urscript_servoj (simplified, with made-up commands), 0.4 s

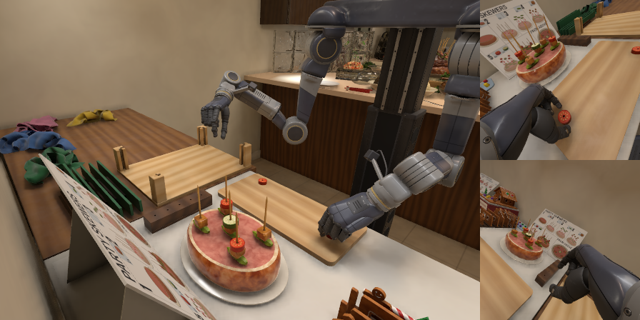R joints 44 17 7 103 63 -98 -47, 439 -331 184, 32 37 -87, 85 30 44, 22, tips 15 21 124, 16 73 126, 6 44 74, -10 40 66, -21 39 60. L joints -11 1 11 102 32 -78 -25, 414 88 33, -16 -27 -95, -86 50 0, 24, tips 15 -20 125, 15 -74 126, 6 -44 74, -10 -40 66, -22 -39 59. Torso joints 619. Base. Camera 965 328 489, -62 -66 -43, -73 68 1
right: servoj([0.7716, 0.2909, 0.1300, 1.8010, 1.0940, -1.7129, -0.8213])
right: rq_move(196)
right: set_thumb([0.015, 0.021, 0.124])
right: set_index([0.016, 0.073, 0.126])
right: set_middle([0.006, 0.044, 0.074])
right: set_ring([-0.010, 0.040, 0.066])
right: set_little([-0.021, 0.039, 0.060])
left: servoj([-0.1865, 0.0197, 0.2004, 1.7784, 0.5592, -1.3618, -0.4328])
left: rq_move(191)
left: set_thumb([0.015, -0.020, 0.125])
left: set_index([0.015, -0.074, 0.126])
left: set_middle([0.006, -0.044, 0.074])
left: set_ring([-0.010, -0.040, 0.066])
left: set_little([-0.022, -0.039, 0.059])
set_torso([0.619])
set_base([0.000, 0.000, 0.0000])

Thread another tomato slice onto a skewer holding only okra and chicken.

right: rq_move(197)
right: set_index([0.015, 0.072, 0.125])
left: servoj([-0.1867, 0.0143, 0.1998, 1.7664, 0.5622, -1.3455, -0.4420])
left: rq_move(213)
left: set_thumb([0.015, -0.026, 0.125])
left: set_index([0.015, -0.067, 0.126])
left: set_middle([0.006, -0.043, 0.074])
set_base([0.000, 0.000, -0.0001])
